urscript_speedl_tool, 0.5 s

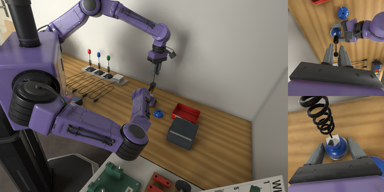R 103 608 815, 33 64 69, 91 0 -43, 71. L 104 412 816, 0 100 0, -81 0 -59, 19. Base. Camera 627, 6 57 82, 99 -11 0

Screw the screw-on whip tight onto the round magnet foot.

speedl(in_tool([0.000, 0.000, 0.000, 0.00, 0.00, 0.00]), a=5) # right
rq_move(90) # right
speedl(in_tool([0.000, 0.000, 0.000, 0.00, 0.00, 2.16]), a=5) # left
rq_move(255) # left
set_base([0.000, 0.000, 0.000])
